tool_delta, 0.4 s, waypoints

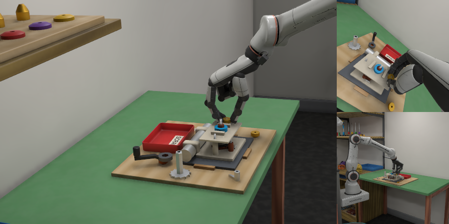R 144 557 1463, 0 100 -1, -95 0 31, 16, tips 23 49 175, 33 87 177, 8 85 176, -14 60 80, -31 60 73. Base. Camera 659, -2 34 94, 100 6 0

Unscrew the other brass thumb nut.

R503501500500500526504t500497500i500502500m500503500r500500499l501500501 B500500500
